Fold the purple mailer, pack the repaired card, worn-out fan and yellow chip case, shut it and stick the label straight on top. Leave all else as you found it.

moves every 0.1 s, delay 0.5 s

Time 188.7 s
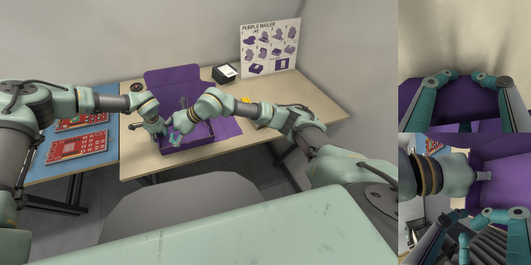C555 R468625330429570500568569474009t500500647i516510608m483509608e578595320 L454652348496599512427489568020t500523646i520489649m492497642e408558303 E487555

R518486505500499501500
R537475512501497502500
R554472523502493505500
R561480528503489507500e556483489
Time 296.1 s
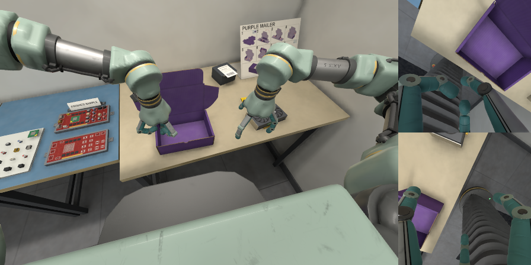C555 R549610330500600500520500402135t500407641i558533647m442534646e616551310 L469610324500600500514500599009t500500647i516490609m483491608e410521300 E487555

R550513545500494500500 L466498482500491500500
R555514548501494500500 L463499480500490500500
R556515549501494500500 L462499480500490500500
R556515549501494500500 L462499480500490500500
R555515549501493500500 L463499480500490500500
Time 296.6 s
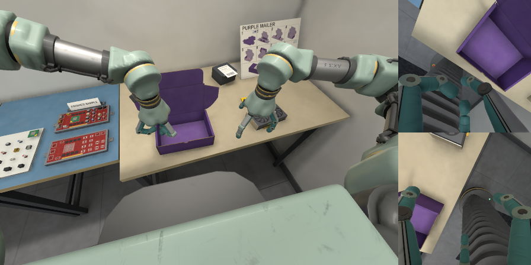C555 R552611332501600500521500402135t500407641i558533647m442534646e617551310 L468610323500600500513500599009t500500647i516490609m483491608e410521299 E487555

R555516548501493499500 L463499480500490500500
R553521546501494499500 L463499480500490500500
R548530542501494499500 L463499480500489500500
R535545530 L463499480500490500500
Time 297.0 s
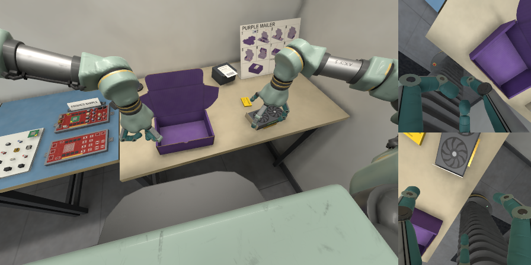C555 R570616349500600499528500404135t500407641i558533647m442534646e623552303 L456610317500600500502500600009t500500647i516490609m483491608e399520293 E487555

R520556517 L464500481500490501500
R507545506 L474499486500493501500
R501525501
hold
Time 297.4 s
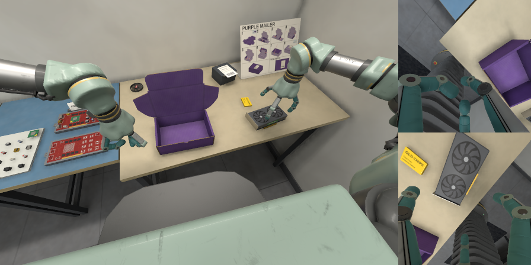C555 R588623365500600499535500406135t500407641i558533647m442534646e623553303 L444610311501600500490500599009t500500647i516490609m483491608e388520284 E487555

hold
hold
hold
hold
